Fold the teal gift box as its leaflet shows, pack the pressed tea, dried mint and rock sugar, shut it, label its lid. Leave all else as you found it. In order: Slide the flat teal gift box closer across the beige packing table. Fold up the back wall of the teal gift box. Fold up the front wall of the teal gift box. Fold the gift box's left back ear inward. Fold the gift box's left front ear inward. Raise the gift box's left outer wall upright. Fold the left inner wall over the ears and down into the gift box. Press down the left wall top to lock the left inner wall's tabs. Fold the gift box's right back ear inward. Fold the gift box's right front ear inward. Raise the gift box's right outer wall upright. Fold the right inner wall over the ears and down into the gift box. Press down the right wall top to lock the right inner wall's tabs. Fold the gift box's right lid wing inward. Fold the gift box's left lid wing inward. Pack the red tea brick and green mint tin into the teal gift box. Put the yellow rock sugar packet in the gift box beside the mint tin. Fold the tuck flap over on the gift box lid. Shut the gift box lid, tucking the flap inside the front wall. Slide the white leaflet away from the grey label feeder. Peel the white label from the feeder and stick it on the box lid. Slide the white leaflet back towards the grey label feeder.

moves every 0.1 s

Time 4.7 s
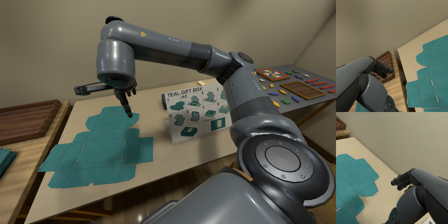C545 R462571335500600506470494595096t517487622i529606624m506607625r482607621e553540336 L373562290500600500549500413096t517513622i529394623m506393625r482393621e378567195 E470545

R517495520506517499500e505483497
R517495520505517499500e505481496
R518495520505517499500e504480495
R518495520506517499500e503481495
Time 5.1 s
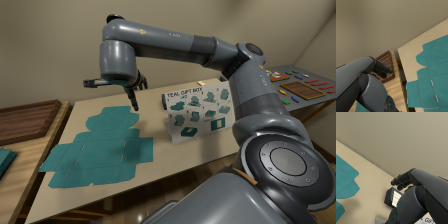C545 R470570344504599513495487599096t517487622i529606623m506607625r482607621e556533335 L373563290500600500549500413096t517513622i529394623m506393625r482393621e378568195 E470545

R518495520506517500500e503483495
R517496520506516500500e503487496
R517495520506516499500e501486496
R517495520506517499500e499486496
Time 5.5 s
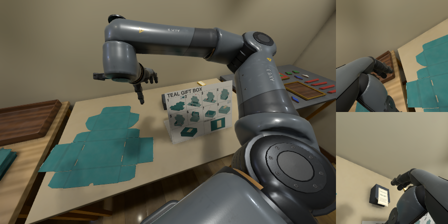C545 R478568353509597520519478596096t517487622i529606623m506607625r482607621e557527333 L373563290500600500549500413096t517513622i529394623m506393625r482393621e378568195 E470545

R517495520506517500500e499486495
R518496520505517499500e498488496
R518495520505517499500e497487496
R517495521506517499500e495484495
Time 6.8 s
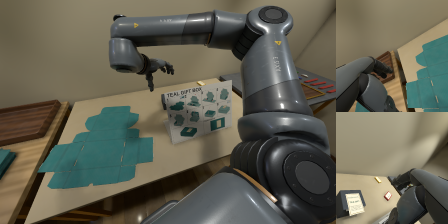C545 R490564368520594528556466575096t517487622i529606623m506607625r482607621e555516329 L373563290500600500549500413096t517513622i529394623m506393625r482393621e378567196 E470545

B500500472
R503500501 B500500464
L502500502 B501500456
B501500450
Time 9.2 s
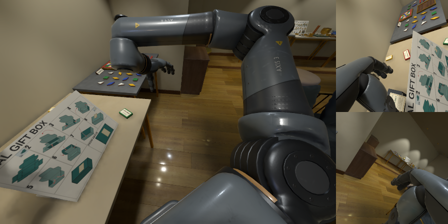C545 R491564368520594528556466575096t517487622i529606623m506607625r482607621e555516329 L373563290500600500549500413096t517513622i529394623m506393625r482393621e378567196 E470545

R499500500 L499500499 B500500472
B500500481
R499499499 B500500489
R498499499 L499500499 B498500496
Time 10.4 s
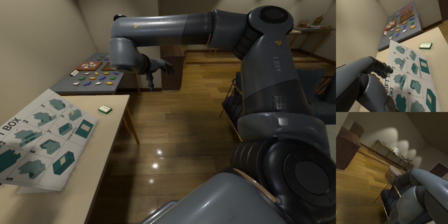C545 R490564368520594528556466575096t517487622i529606623m506607625r482607621e554516329 L373563290500600500549500413096t517513622i529394623m506393625r482393621e378567195 E470545

B441501478
B448501481
L499500501 B457501484
R498501502 B469501489
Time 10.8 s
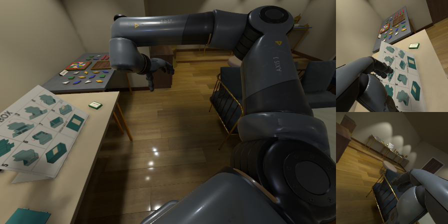C545 R490564368520594528556466575096t517487622i529606623m506607625r482607621e555516328 L373562290500600500549500413096t517513622i529394623m506393625r482393621e378568195 E470545

B482500495
B494500501
B499500507
B499500516
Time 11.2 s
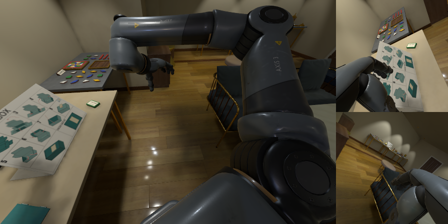C545 R490564368520594528556466575096t517487622i529606623m506607625r482607621e554516329 L373563290500600500549500413096t517513622i529394623m506393625r482393621e378567195 E470545

B498500526
R500498497 L500499496 B497500535
B496500542
R498500499 B495500550
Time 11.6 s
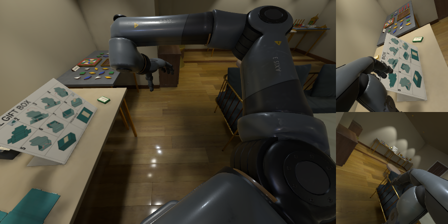C545 R490564368520594528556466575096t517487622i529606623m506607625r482607621e554516329 L373563290500600500549500413096t517513622i529394623m506393625r482393621e378568195 E470545

L500500500 B495500556
B494500563
R500499499 B493500568
L500499498 B493500574
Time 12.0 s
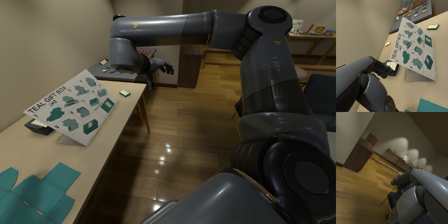C545 R490565368520594527556466575096t517487622i529606623m506607625r482607621e554516329 L373563290500600500549500413096t517513622i529394623m506393625r482393621e378568195 E470545

B493500578
B492500581
L500500500 B492500584
B492499585
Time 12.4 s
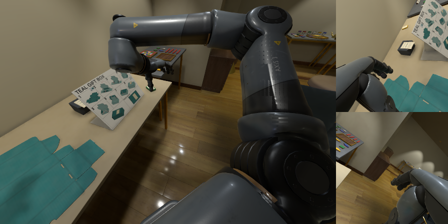C545 R490564368520594528556466575096t517487622i529606623m506607625r482607621e554516329 L373563289501600500549500413096t517513622i529394623m506393625r482393621e378568195 E470545

R500499499 B492499586
B492499585
B492499582
B492500579
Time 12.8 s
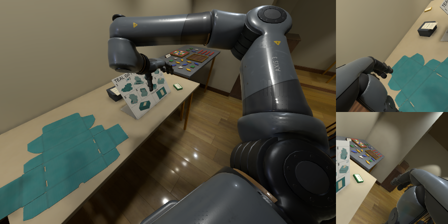C545 R490564368520594528556466575096t517487622i529606623m506607625r482607621e554516329 L373563289501600500549500413096t517513622i529394623m506393625r482393621e378568195 E470545

B493500574
B493500570
B494500565
B494500559
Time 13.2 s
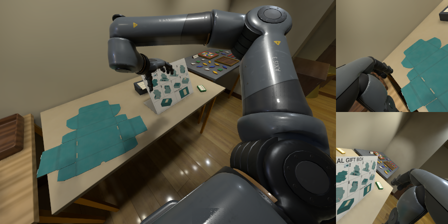C545 R490564368520594528556466575096t517487622i529606623m506607625r482607621e551516330 L373563290501600500549500413096t517513622i529394623m506393625r482393621e379568192 E470545

R501500500 B495500551
L501500501 B496500542
R502500501 B497500534
R502501501 L501500502 B497500525
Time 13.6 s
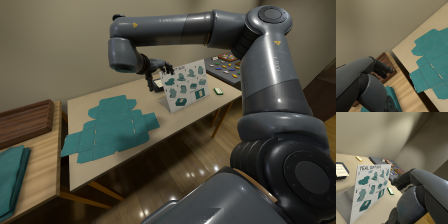C545 R490564368520594528556466575096t517487622i529606623m506607625r482607621e554516329 L373563290501600500549500413096t517513622i529394623m506393625r482393621e378568195 E470545

B498500517
R502500500 L501500501 B499500509
hold
hold
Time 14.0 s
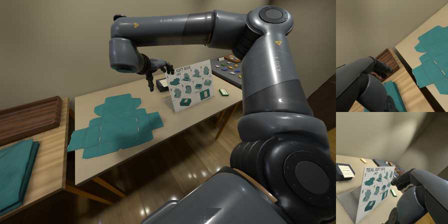C545 R491564368520594528556466575096t517487622i529606623m506607625r482607621e554516329 L373563290501600500549500413096t517513622i529394623m506393625r482393621e378568195 E470545

B500500500
E512500
E539500
E571500
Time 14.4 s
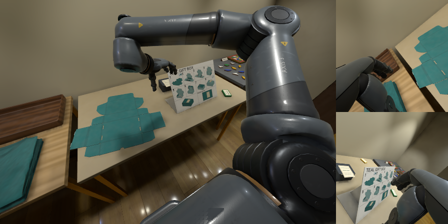C545 R497564368521594527560466573096t517487622i529606623m506607625r482607621e559516326 L376563296500600500545500411096t517513622i529394623m506393625r482393621e377568201 E473545

E595500
E599500
E582500
hold
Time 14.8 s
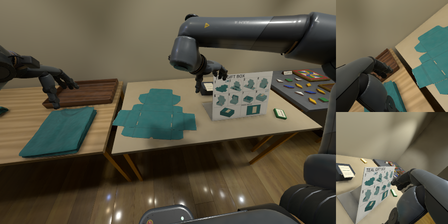C545 R545564361529594518581466548096t517487622i529606623m506607625r482607621e589516300 L406563334500600500512500401096t517513622i529394623m506393625r482393621e374568245 E493545

hold
hold
hold
hold
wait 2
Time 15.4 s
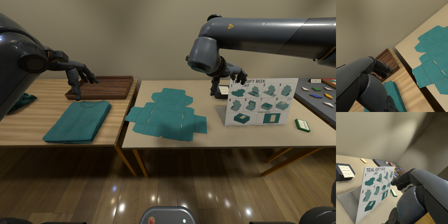C545 R561564354531594514586466537096t517487622i529606623m506607625r482607621e597516289 L420563345500600500499500400096t517513622i529394623m506393625r482393621e377568261 E500545

hold
R499502500500500501500
R497507500500499503500
R493513501500498506500
R489519501500498509500
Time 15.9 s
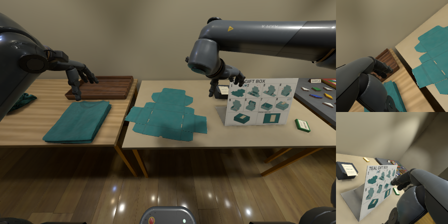C545 R559567354527595514587470539096t517487622i529606623m506607625r482607621e597517289 L420563345500600500499500400096t517513622i529394623m506393625r482393621e377568261 E500545

R485525501499498513500e503507502
R481530500499498516500e503508502
R477535497499499520500e505512502
R472537494499501523500e506515502
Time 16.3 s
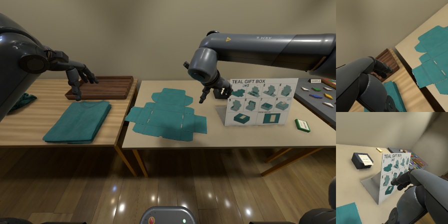C545 R550580354504599514591490541096t517487622i529606623m506607625r482607621e599521290 L420563345500600500499500400096t517513622i529394623m506393625r482393621e377568261 E500545

R467539492498503527500e507516501
R462539489496505531500e508518501
R458537486495509534500e509520500
R455532483494513536500e510521499
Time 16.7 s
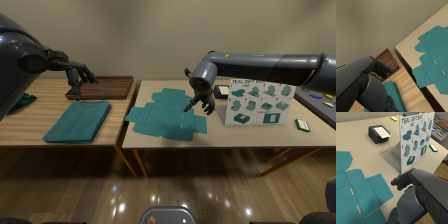C545 R533596350463592511589532532096t517487622i529606623m506607625r482607621e602529291 L420563345500600500499500400096t517513622i529394623m506393625r482393621e377568261 E500545

R452527481492516538500e510522498
R451520481489521541500e512524496
R453513483486526542500e513525494
R457505487484530542500e512525493
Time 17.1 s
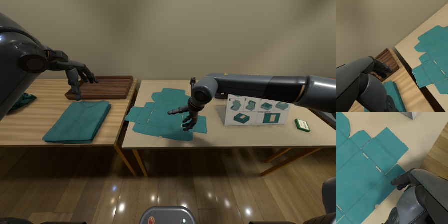C545 R511604343422560519561580500096t517487622i529606623m506607625r482607621e606539290 L420563345500600500499500400096t517513622i529394623m506393625r482393621e377568261 E500545

R463499493481534542500e513526491
R471494500478537542500e512525490
R481492508475540542500e513527488
R492492515473543541500e512527486
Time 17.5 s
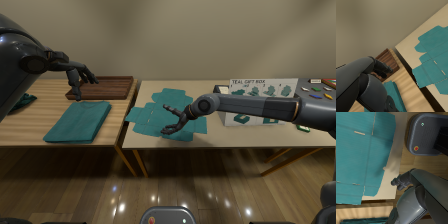C545 R498603344415523548503592461096t517487622i529606623m506607625r482607621e610550286 L420563345500600500499500400096t517513622i529394623m506393625r482393621e377568260 E500545

R500493520471544540500e511526486
R500489522470543541500
R498485520470540543500
R501484520470539543500
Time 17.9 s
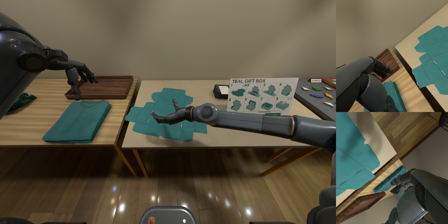C545 R498597354450510586427549452096t517487622i529606623m506607625r482607621e613561282 L420562345500600500499500400096t517513622i529394623m506393625r482393621e377567261 E500545

R509489519469539542500
R517498518469538541500
R525508515469538539500
R528514510470537536500
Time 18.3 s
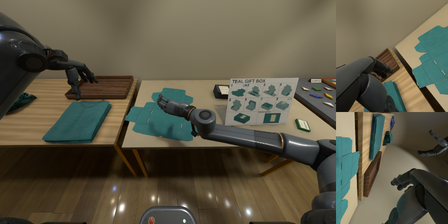C545 R507597362494540591404473506096t517487622i529606623m506607625r482607621e612576278 L420562345500600500499500400096t517513622i529394623m506393625r482393621e377567261 E500545

R525512504474535533500e490540484
R520506499480532529500e483547481
R520503496483529525500e478550478
R524505494484528522500e476548476
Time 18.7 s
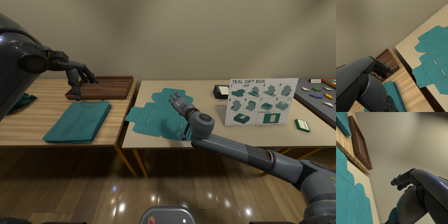C545 R517602362508570571438447559096t517487622i529606623m506607625r482607621e606595270 L420563345500600500499500400096t517513622i529394623m506393625r482393621e377568261 E500545

R529509491483526520500e475542474
R532513489483525517500e476536473
R532516487484523514500e477530474
R530517485485520512500e479525475
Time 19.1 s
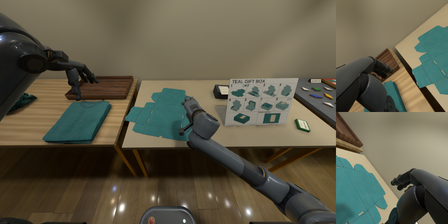C545 R529609356509587548478455586096t517487622i529606623m506607625r482607621e596610259 L420563345500600500499500400096t517513622i529394623m506393625r482393621e377568261 E500545

R528518484485518511500e481521477
R524516485487515509500e483516480
R519514487490512507500e486512484
R515511489492509505500e489508488
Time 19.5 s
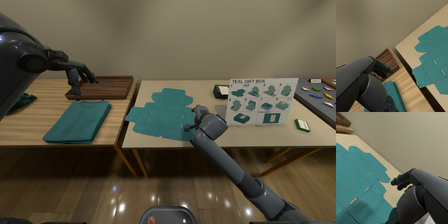C545 R540616349504596529504471596096t517487622i529606623m506607625r482607621e589617250 L420563345500600500499500400096t517513622i529394623m506393625r482393621e377568261 E500545

R510508492494506503500e492505492
R505503495497504501500
R502501498
hold
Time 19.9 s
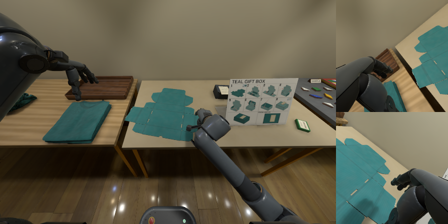C545 R542618347503597523511476597096t517487622i529606623m506607625r482607621e587619247 L420563345500600500499500400096t517513622i529394623m506393625r482393621e377568261 E500545

hold
hold
Lt509495502i500496498m500499500
Lt540471501i502485493m500489498r500496499
Lt558440486i503476486m500477494r499485494
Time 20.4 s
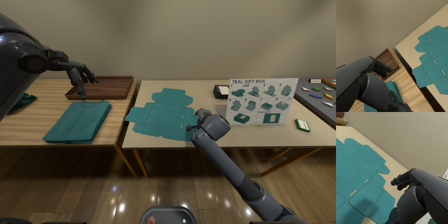C545 R542618347503597523511476597096t517487622i529606623m506607625r482607621e587619247 L420563345500600500499500400095t544497624i530386620m506386624r482390620e377568261 E500545

Lt548417465i503470479m500464484r498477488
Lt506414453i503474478m500468481r497475484
Lt484441465i502486486m500483488
Lm500491491r499488490
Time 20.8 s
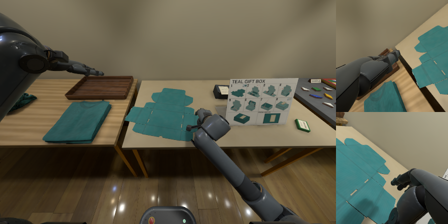C545 R542618347503597523511476597096t517487622i529606623m506607625r482607621e587619247 L420563345500600500499500400032t568403576i533359599m506351606r479363604e377568261 E500545

Lt490492496i500498497r499492492
Lt492495498i500499499r499494494
Rt509505502i500504498m500501500 Lt495497499i500499499
Rt540529501i502515493m500511498r500505499
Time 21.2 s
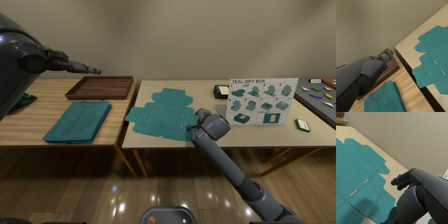C545 R542618347503597523511476597096t519488622i529606623m506607625r482607621e587619247 L420563345500600500499500400028t560397574i533359599m506348602r478356597e377568261 E500545

Rt559560486i503524486m500522494r498516493 Li500499498
Rt548583465i503530479m500533486r498523488
Rt506587453i503526478m500528485r498524485
Rt483559466i502514486m500518487r498520485 Li500499499
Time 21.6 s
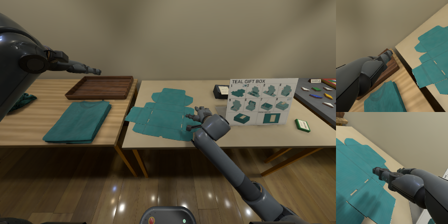C545 R542618347503597523511476597040t578585583i533640601m506644610r479634607e587619247 L420563345500600500499500400026t559397574i533361601m506348602r478356597e377568261 E500545

Rt479529484m500510491r499513488 Li500499499
Rt489509496i500502497m500506494r499507492
Rt493504498i500501499m500504496 Li500498498
R506512508t495503499i500501499m500503497 L504515506502502500500i500497496
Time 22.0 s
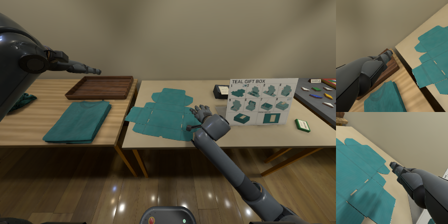C545 R542619347503597524511476596027t561602574i533640600m506651602r478643597e587619247 L420563346500600500499500400027t559397574i533359599m506348602r478356597e377568261 E500545

R515528519t499501499 L509535515504504500500
R520539527t498501500i500501498 L513548520504505499500i500499499
R522541529t501500500 L514551522505506499500i500500499
R520540529500499500500t499500500 L514550521505506500500i500499499
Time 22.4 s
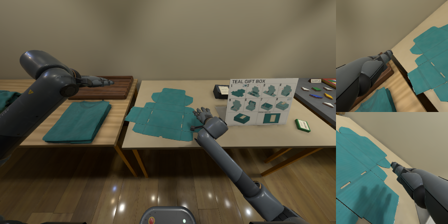C545 R551635358503597523511477597027t560602574i533640601m506653601r478644597e588618246 L426583354502600506491507401027t559397574i533359599m506348602r478356597e379576258 E500545

R517539530t500500499i500501499 L513550520505506500500i500499498
R514539533t499500500i500501499 L513550520505506499500
R510539535t497501500i500502498 L513551521506506499500i500500499
R505527526i500503496 L513551521506506499500i500501500
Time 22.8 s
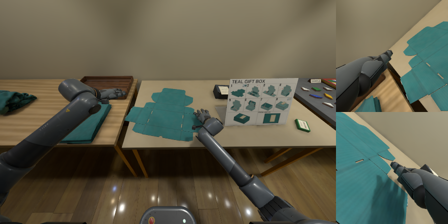C545 R556651372503597522511478597028t559602574i533641599m506653601r478644597e586618252 L432604363503599514482514403027t559397574i533360600m506348602r478356597e383586257 E500545

R502511511i500501498 L513550521505506499500i500501500
Rt500501500 L512549521505505500500i500497496
Ri500500499 L511548522505505500500
Ri500500499 L510547525504504499500
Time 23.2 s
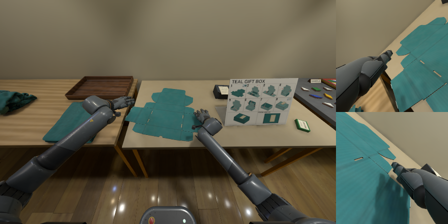C545 R557652373503597523511477597026t558603574i533638602m506653601r478644597e585618254 L437625373506598519475520405026t558397574i533361601m506348602r478356597e389595259 E500545

Rt499500500i501504495 L508545530504503499500
Rt499500500 L505542534503502500500
L503539537
R500500500 L501537540
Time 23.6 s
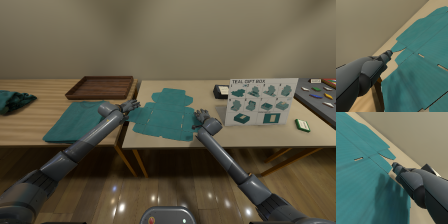C545 R557652373503597523511477597026t557603574i533640600m506653601r478644597e585618254 L440641385506597522472523407026t558397574i533361601m506348602r478356597e399601268 E500545

L501537541
L500526529501500500500
hold
L499500502
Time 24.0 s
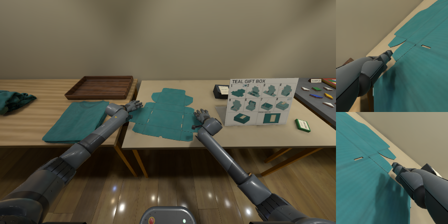C545 R557652373503597523511477597026t557603574i533640600m506653601r478644597e585618254 L440652397506597522472523407026t558397574i533361601m506348602r478356597e407601277 E500545

L499498500
hold
hold
hold
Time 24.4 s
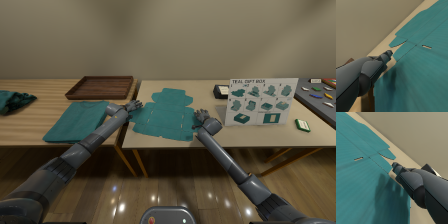C545 R557652373503597523511477597026t558603574i533640600m506653601r478644597e585618254 L440652397506597523472523407026t558397574i533361601m506348602r478356597e408601278 E500545

R500508498 L500508498
R500516497 L501516497
R500519498e499502497 L501519498
R501515498500499500500e502500497 L500514497500501500500
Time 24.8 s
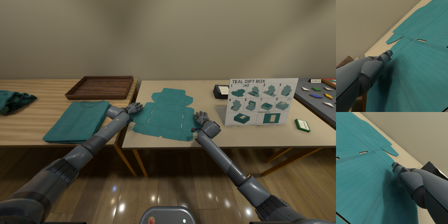C545 R557658372503597523511477597026t558603574i533640600m506653601r478644597e585618253 L440658396506597522472523407026t558397574i533360600m506348602r478356597e409603277 E500545

R506509491500493500500 L497509483500503500500
R510504482500487500500 L494503468500506500500i500497496
R512502477499483500500i500501498m500499501 L492502458499507500500
R512502476499482500500i500501498 L492502457499508500500
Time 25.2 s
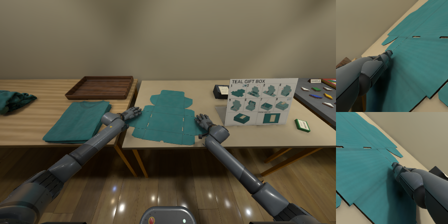C545 R561659366498597524492476597028t558603574i533642598m506653600r478644597e594615248 L438659383508597523465524410028t558397574i533358598m506347601r478356597e402603268 E500545

R511503478499482500500i500501497m500499502 L493502459499508500500i500498497
R511503478498483500500i500501497m500499502 L493502459499508500500i500498496
R511503478498483500500i500497502 L493502458499508500500i500498496
R512504477498482500500i500500497m500499502 L493502458499508500500i500499496
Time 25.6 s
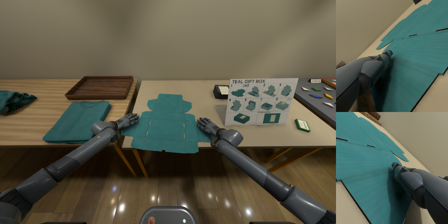C545 R565659357493597523467475591028t558603574i533643597m506655600r478644597e609604242 L435659366511597522455525414028t558397574i533357597m506347601r478356597e391599255 E500545

R512504477498482501500 L493502459498508500500i500499496
R512504477498483500500i500498499m500499502r500499501 L493502460498508500500i500501499m500501502
R510504478498486500500i500500498m500497504r500499502 L494502463499507500500
R508503479498489500500i500499500 L495501467499505500500i500500502
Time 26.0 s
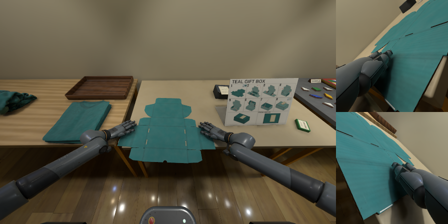C545 R569659348487597521448475582029t558603574i533643593m506656598r478645595e621586243 L432660350513597520446524419029t558397574i533357594m506345600r478356597e382590244 E500545

R505502482m500497503r500499502 L497501474499503500500m500503503
R502502485m500496504 L499501482i500501502m500503503
R500503490i500500502m500495505 L500501491i500502503m500503503
R500503495498499499500m500495505 L500502497
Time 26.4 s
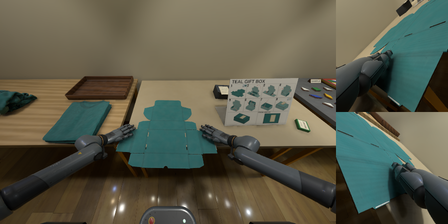C545 R570659343486597521446475580028t558603574i533643594m506654600r478645597e623580241 L431659343514597520445525420029t558397574i533356595m506346601r478356597e379586239 E500545

Ri500502500m500495505 Li500502503m500503503
Ri500500502m500496503 Li500501501
R500502498i500499502m500495504 L500500500
R500492500m500497502 L500489501i500502502m500503504
